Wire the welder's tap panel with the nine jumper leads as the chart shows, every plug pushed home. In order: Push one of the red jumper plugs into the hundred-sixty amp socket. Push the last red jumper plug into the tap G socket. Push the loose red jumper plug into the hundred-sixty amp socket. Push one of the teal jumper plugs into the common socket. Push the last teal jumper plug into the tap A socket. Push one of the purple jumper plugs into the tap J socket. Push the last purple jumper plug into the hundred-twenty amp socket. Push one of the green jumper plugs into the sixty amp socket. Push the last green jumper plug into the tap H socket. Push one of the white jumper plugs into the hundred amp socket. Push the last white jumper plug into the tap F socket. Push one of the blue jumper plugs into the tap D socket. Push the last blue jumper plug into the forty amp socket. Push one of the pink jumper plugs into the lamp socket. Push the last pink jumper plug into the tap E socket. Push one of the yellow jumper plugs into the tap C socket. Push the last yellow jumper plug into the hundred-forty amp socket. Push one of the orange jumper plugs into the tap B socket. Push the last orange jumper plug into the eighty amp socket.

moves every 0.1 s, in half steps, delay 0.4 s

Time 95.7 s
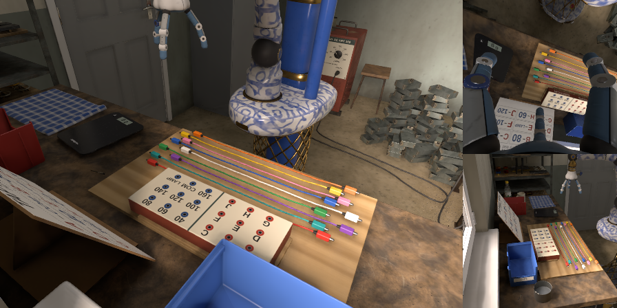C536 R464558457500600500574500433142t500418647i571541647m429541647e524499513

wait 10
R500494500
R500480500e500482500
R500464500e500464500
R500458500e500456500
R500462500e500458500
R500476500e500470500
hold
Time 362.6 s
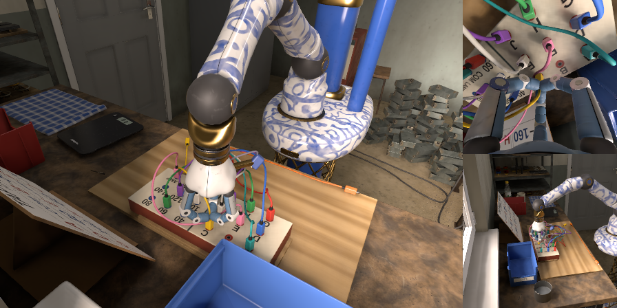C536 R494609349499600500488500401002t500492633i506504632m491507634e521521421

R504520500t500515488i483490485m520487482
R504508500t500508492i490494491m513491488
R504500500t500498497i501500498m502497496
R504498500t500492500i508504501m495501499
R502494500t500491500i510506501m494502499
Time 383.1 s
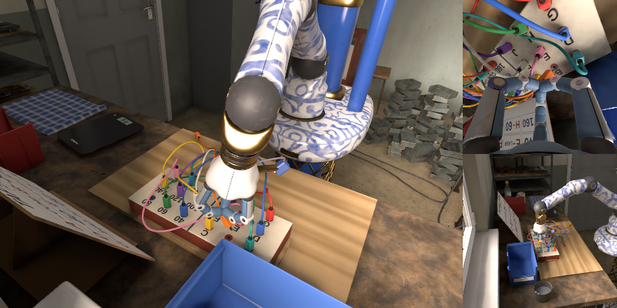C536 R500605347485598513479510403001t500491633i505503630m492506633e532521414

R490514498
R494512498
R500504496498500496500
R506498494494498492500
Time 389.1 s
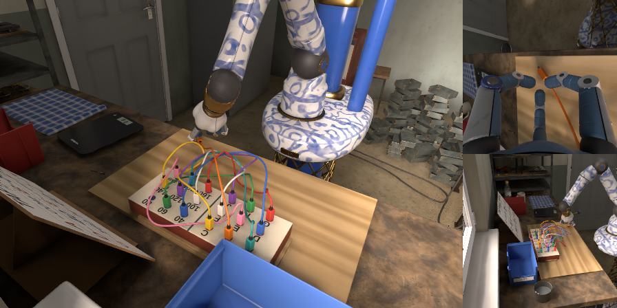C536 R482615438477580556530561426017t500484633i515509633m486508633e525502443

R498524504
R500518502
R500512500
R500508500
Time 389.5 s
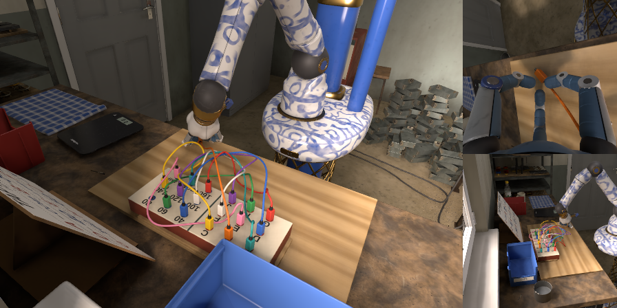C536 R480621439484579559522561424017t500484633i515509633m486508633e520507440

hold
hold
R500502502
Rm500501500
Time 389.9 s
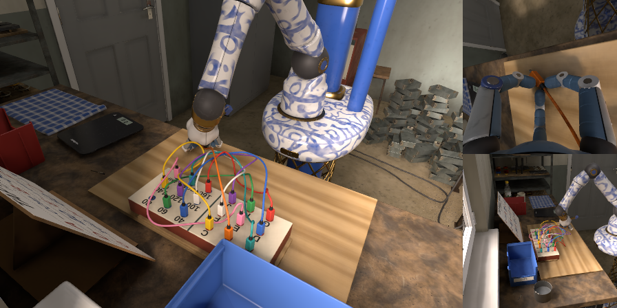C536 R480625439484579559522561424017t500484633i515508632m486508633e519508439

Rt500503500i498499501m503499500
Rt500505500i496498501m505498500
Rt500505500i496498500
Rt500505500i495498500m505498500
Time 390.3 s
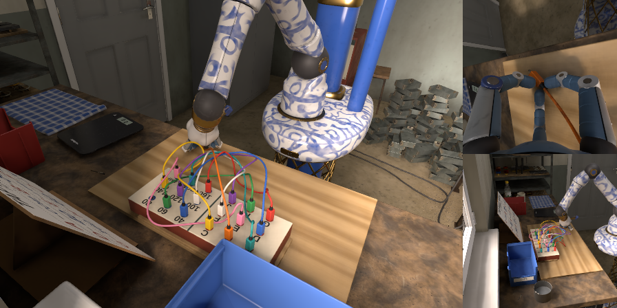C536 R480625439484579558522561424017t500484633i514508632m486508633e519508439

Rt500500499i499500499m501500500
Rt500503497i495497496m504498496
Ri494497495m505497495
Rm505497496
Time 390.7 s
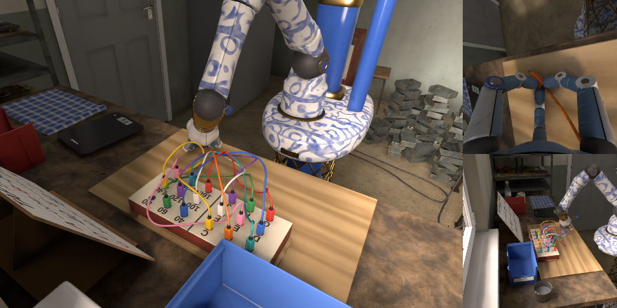C536 R480625439484579558522561424011t500488633i513507633m489506633e519508439

Rt500502500i496498498m504498498
hold
R500500500
R500500500
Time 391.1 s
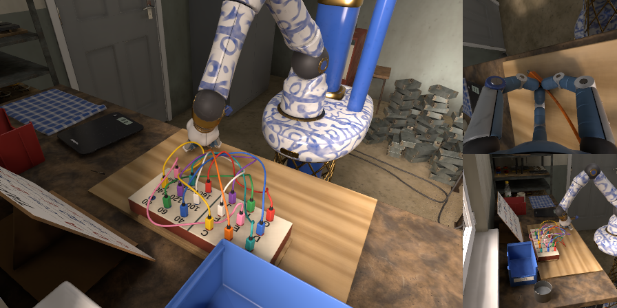C536 R480625439484579559522561424006t500490631i511506632m490505632e519508439

R500492500
R500480500
R500464498498500500500i495498497m505498497
R498448490496496498500t500503498i494497496m506498496
R494430474492488494500t500503498i493497496m506497496
R492416460490480490500t500504498m507497496
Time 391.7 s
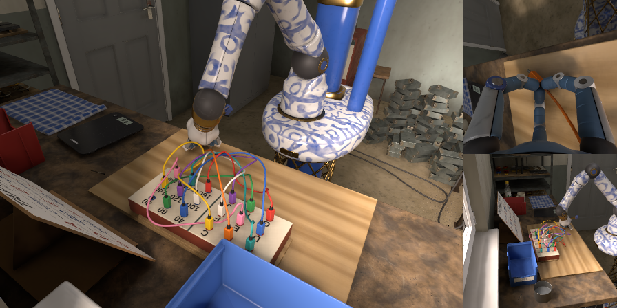C536 R480623439484579559522561424005t500491631i510505632m491504632e520507440

R490410450486474488500i492497495m508497495
R486408438484472486500t500504498i491497494m509496494
R482414428482468484500t500504498i490496494m510496494
R480424416482466484500i490496493
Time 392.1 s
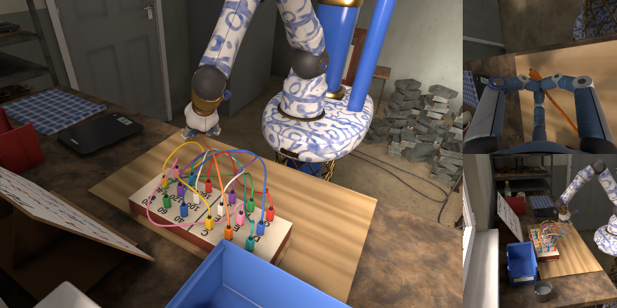C536 R479609434482583552531555423002t500492630i509504632m491503631e527500447

R478442406482466484500m510496493
R476460396480466484500t500505498e468518488
R474478390480468484500e454530478
R472490390482470486500t500505497i489496493
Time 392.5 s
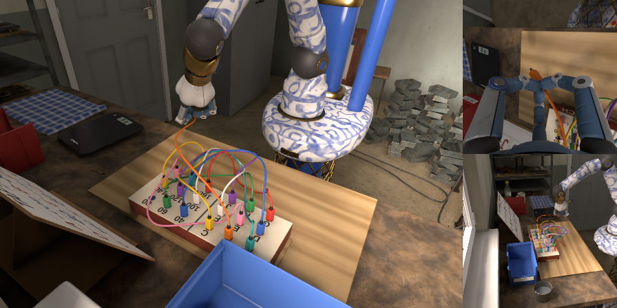C536 R475590417481591537555541427002t500493630i509504632m492503632e532496452

R472500386482470486500
R474508386480470486500
R474530398478474480500i489495492m511495492
R478554412476478474500
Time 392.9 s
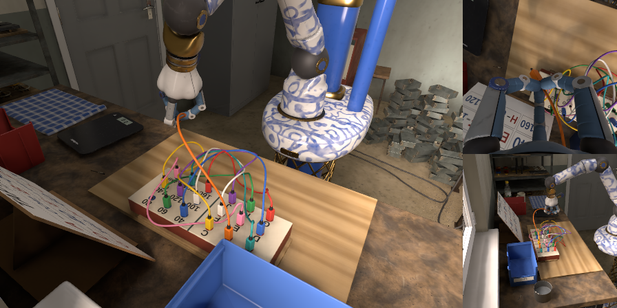C536 R470583394486597520575523438001t500494631i509504632m492504632e523502447

R484574444478486474500
R492580478482494474500
R496566496486500478500
R496550502490502486500
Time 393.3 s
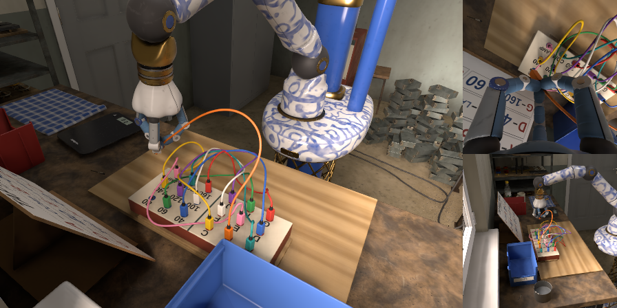C536 R466589371499600503588502453001t500494631i509504633m492504632e510517437

R500530500494500492500
R500512500
hold
R500502502
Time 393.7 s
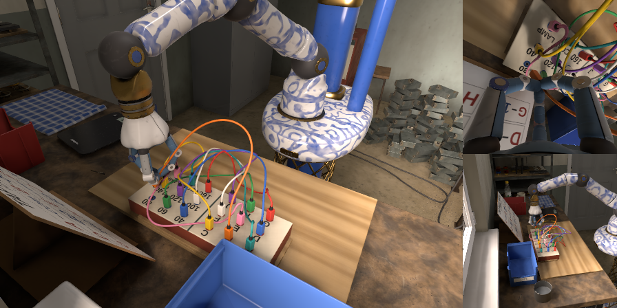C536 R465603368515599493588484455001t500494631i509504633m492504632e502526437

hold
hold
hold
R502492496
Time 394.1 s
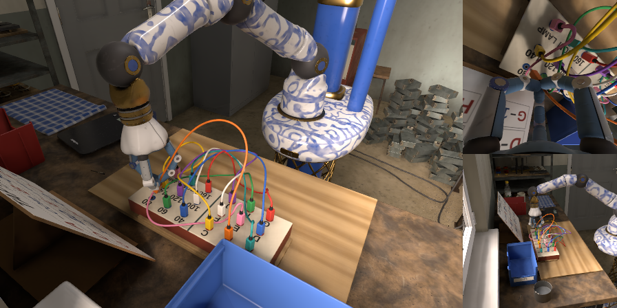C536 R465605368517598492588482456001t500494631i509504633m492504632e501527438

R502486494
R498482498
R492482504
R484486508
R480494510
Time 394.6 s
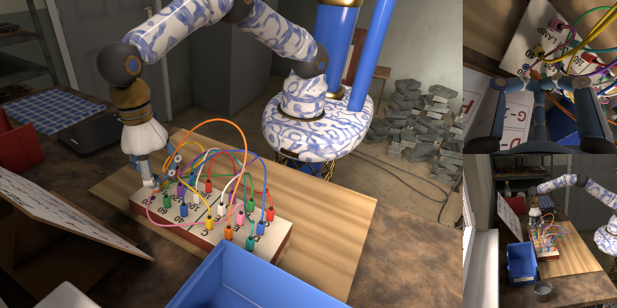C536 R465604367516598492588482456001t500494631i509504633m492504632e502526437

R478504510
R482510510
R490512506
R496510502
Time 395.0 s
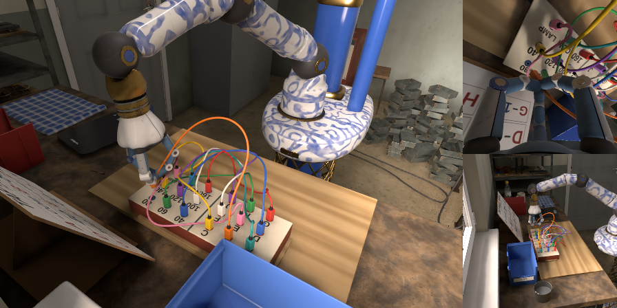C536 R463600368517598492588482456001t500494631i509504633m492504632e501527437

R498506500
hold
R500500500
hold
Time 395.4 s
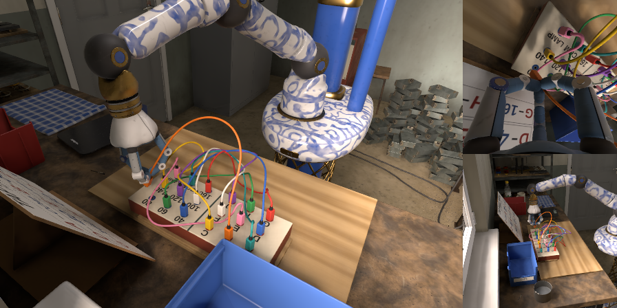C536 R460603370517598492588482456001t500494631i509504633m492504632e500529438

hold
hold
hold
R504506500504500508500
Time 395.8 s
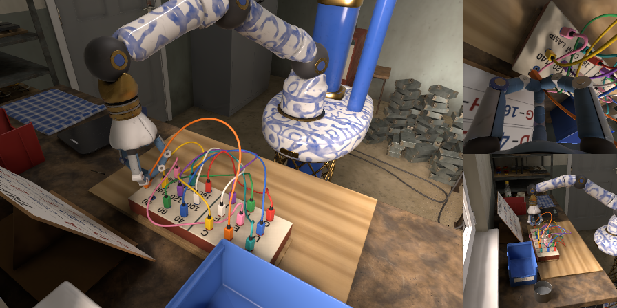C536 R459603370517598492588482456001t500494631i509504633m492504632e499529438

R508512500508500518500
R512512500510500522500
R510512500510500520500
R506510496506500512500
R502508494
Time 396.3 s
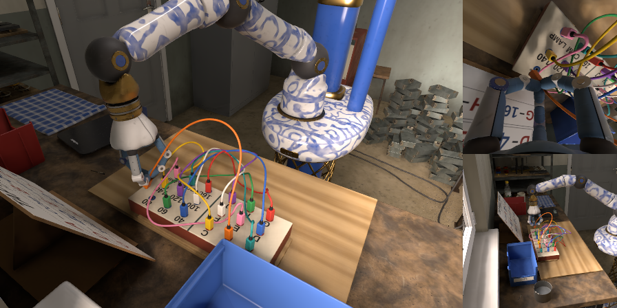C536 R460604370512599494588486455001t500494631i509504633m492504632e502527437

R508504492
R514502490
R516500490
R514500492
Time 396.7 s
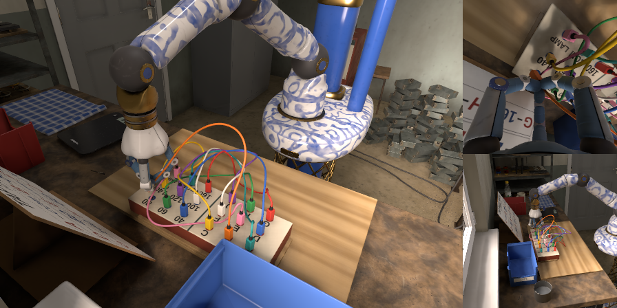C536 R461607369501600500589499455001t500494631i509504633m492504632e505524435

R508502494
R502504496
R498508496
R498508496
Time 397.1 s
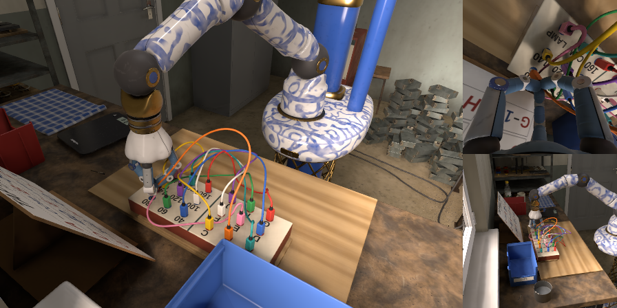C536 R464607367501600500589499455001t500494631i509504633m492504632e506524434

R496504498
R492498504
R488496508
R486496510502500502500
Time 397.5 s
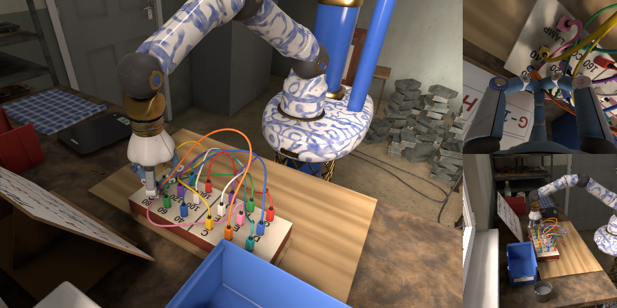C536 R464609366501600500589499455001t500494631i509504633m492504632e506525433

R486498510
R486500510
R484502510
R486504510
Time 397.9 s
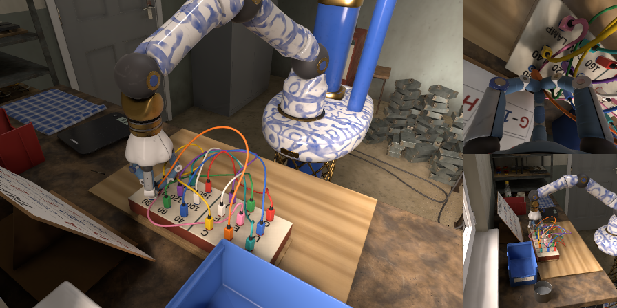C536 R463608367501600500589499455001t500494631i509504632m492504632e505525433

R490506506
R494510504
R496514502
R498518502
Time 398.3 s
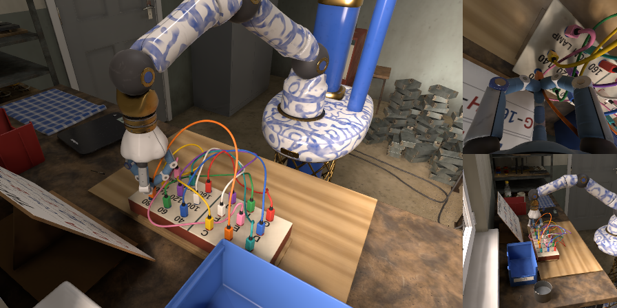C536 R460607369500600500589500455001t500494631i509503632m492504632e505525434

R498522502
R498524502
R498520500
R498520502
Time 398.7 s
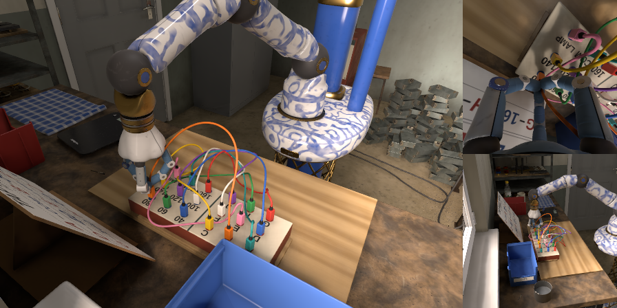C536 R459608369500600500589500455002t500493631i509503632m492504632e504526434

hold
hold
R500508502t500504498i490496494m510496494
R500498502t500499501i496499498m504499498
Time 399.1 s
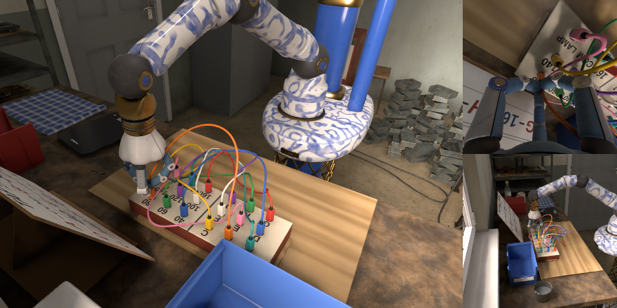C536 R459609369500600500589500455002t500493630i510504632m491504631e504526434

R500496502t500493502i502503500m497503500
R498496502t500490502i505505501m494505501
R498492502m493505501
R500486500m495503501
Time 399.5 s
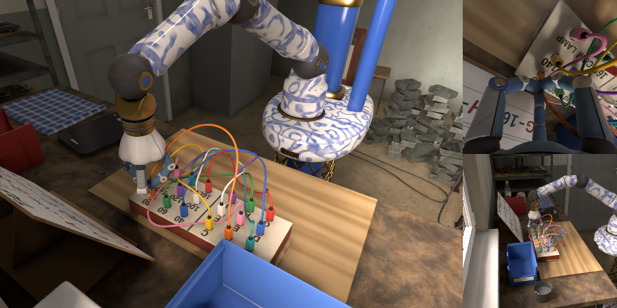C536 R459609369500600500589500455002t500493630i510504632m492504632e504526434

R500472500m498501500
R494458504
R474444514
R452434524
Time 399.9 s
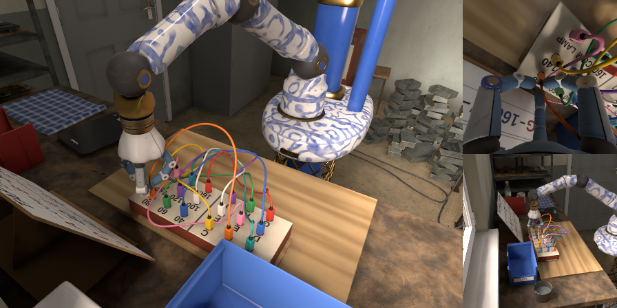C536 R459608370500600501589500455017t500484632i514508633m486508632e504525434

R446428526
R454424528
R476428542
R496440560
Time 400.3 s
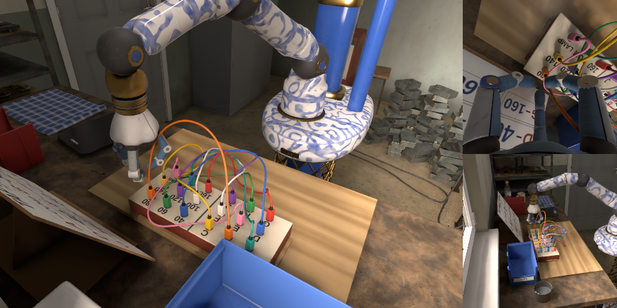C536 R453596372500600500589500455018t500483632i514508633m485508632e504525436

R504464580
R506486596
R506496600e522444580
R508498602
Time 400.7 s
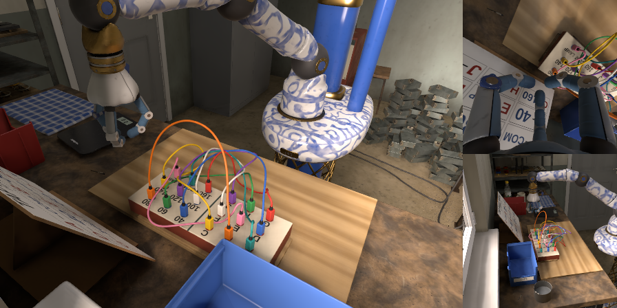C536 R447581382500600500589500455018t500483632i514508633m485508632e504521440

R506498600
R506498596
R506498576
R504498554
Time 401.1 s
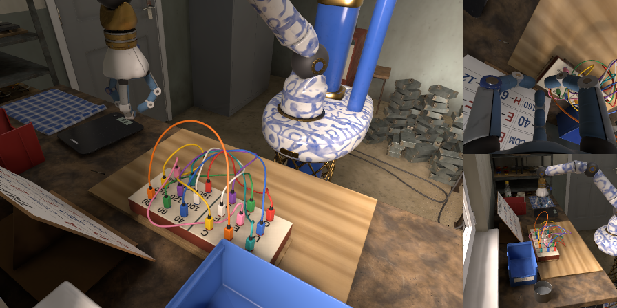C536 R448579403499600500589501455018t500483632i514508633m485508632e509508457

R502500528
R500500512
hold
R500500500500502500500
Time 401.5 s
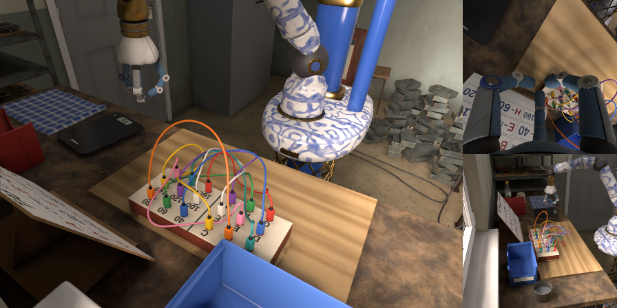C536 R449579420499600500590501455018t500483632i514508633m485508632e515501467

hold
hold
hold
hold
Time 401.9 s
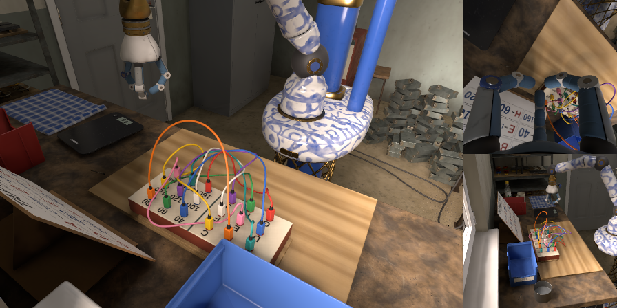C536 R449579422500600500589501455018t500483632i514508633m485508632e515501467

hold
hold
hold
hold
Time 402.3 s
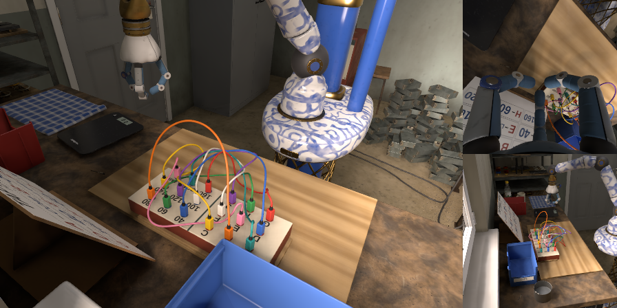C536 R449579422500600500589501455018t500483632i514508633m485508632e515501467

hold
hold
hold
hold
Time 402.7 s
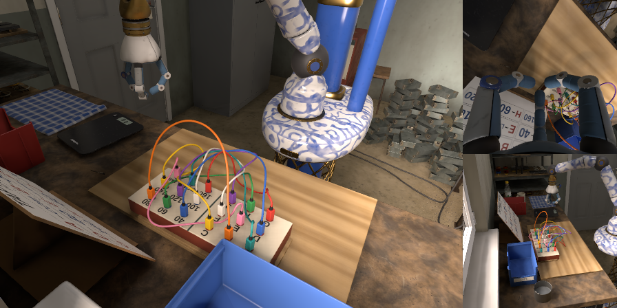C536 R449579422500600500589501455018t500483632i514508633m485508632e515501467

done
